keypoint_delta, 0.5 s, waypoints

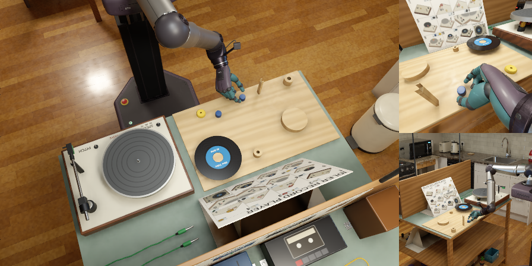R 158 1126 696, 65 73 -20, -30 0 -95, 24, tips 15 20 125, 15 74 125, 7 44 74, -10 40 66, -21 39 60. Base. Camera 1161, 0 91 42, 100 0 0

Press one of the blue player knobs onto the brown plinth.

R506511498502499503499499495t500499500i500500500m500500499r500500500l500500501 B500500500
